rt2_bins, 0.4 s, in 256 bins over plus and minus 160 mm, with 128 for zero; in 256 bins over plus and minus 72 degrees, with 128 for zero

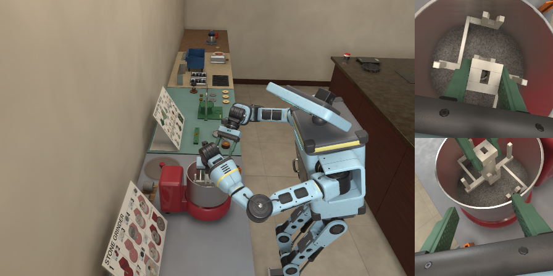R 477 -51 278, 32 64 -70, 89 -45 0, 72. L 545 50 228, 1 -45 -89, -100 -2 0, 35. Base. Camera 535 1208 1197, 1 -83 -56, -100 -3 2

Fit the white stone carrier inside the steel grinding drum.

0 128 128 128 128 128 128 88 128 128 114 128 128 128 215 128 128 128
